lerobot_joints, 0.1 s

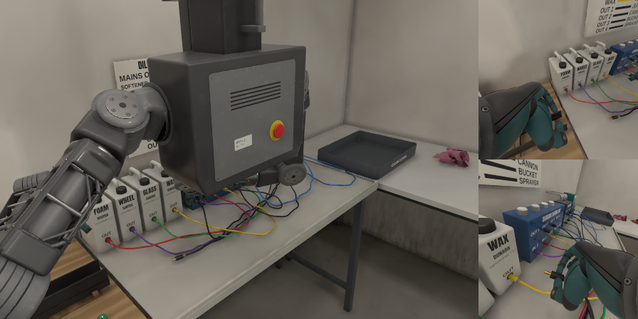R joints 8 22 -58 111 -23 -113 141, 380 -136 130, 38 4 -92, 11 -99 0, 1, tips 18 35 106, 21 57 108, 7 45 63, -10 43 55. L joints -50 51 24 141 60 -57 29, 301 274 249, -20 -41 -89, -98 8 18, 11, tips 17 -29 106, 17 -66 108, 7 -43 74, -10 -40 66. Torso joints 546. Base. Camera -588 515 789, 68 -62 -39, -69 -73 -3
{"right_j1.pos": 7.7, "right_j2.pos": 21.7, "right_j3.pos": -57.5, "right_j4.pos": 111.3, "right_j5.pos": -22.6, "right_j6.pos": -112.8, "right_j7.pos": 141.1, "right_grip.pos": 2, "right_thumb_x.pos": 17.8, "right_thumb_y.pos": 34.7, "right_thumb_z.pos": 105.9, "right_index_x.pos": 20.8, "right_index_y.pos": 57.2, "right_index_z.pos": 108.4, "right_middle_x.pos": 6.6, "right_middle_y.pos": 45.0, "right_middle_z.pos": 62.9, "right_ring_x.pos": -10.0, "right_ring_y.pos": 43.5, "right_ring_z.pos": 55.2, "left_j1.pos": -49.7, "left_j2.pos": 51.1, "left_j3.pos": 24.2, "left_j4.pos": 140.9, "left_j5.pos": 60.3, "left_j6.pos": -56.8, "left_j7.pos": 29.3, "left_grip.pos": 11, "left_thumb_x.pos": 16.9, "left_thumb_y.pos": -28.9, "left_thumb_z.pos": 106.2, "left_index_x.pos": 17.4, "left_index_y.pos": -65.5, "left_index_z.pos": 107.7, "left_middle_x.pos": 6.7, "left_middle_y.pos": -43.3, "left_middle_z.pos": 74.0, "left_ring_x.pos": -10.0, "left_ring_y.pos": -40.4, "left_ring_z.pos": 65.9, "t1.pos": 546.0, "forward.pos": 0.0, "left.pos": 0.0, "turn_left.pos": 0.0}

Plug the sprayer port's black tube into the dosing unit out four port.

{"right_j1.pos": 0.3, "right_j2.pos": 20.8, "right_j3.pos": -45.6, "right_j4.pos": 113.8, "right_j5.pos": -27.5, "right_j6.pos": -113.3, "right_j7.pos": 137.3, "right_grip.pos": 0, "right_thumb_x.pos": 19.8, "right_thumb_y.pos": 49.6, "right_thumb_z.pos": 98.9, "right_index_x.pos": 21.8, "right_index_y.pos": 43.2, "right_index_z.pos": 99.4, "right_middle_x.pos": 6.6, "right_middle_y.pos": 44.2, "right_middle_z.pos": 62.7, "right_ring_x.pos": -10.0, "right_ring_y.pos": 43.6, "right_ring_z.pos": 55.2, "left_j1.pos": -49.7, "left_j2.pos": 51.2, "left_j3.pos": 24.1, "left_j4.pos": 140.8, "left_j5.pos": 60.1, "left_j6.pos": -56.7, "left_j7.pos": 29.3, "left_grip.pos": 11, "left_thumb_x.pos": 16.5, "left_thumb_y.pos": -28.9, "left_thumb_z.pos": 106.3, "left_index_x.pos": 17.2, "left_index_y.pos": -65.4, "left_index_z.pos": 107.6, "left_middle_x.pos": 6.7, "left_middle_y.pos": -43.7, "left_middle_z.pos": 73.5, "left_ring_x.pos": -10.0, "left_ring_y.pos": -40.4, "left_ring_z.pos": 65.4, "t1.pos": 546.7, "forward.pos": 0.0, "left.pos": 0.0, "turn_left.pos": 0.0}
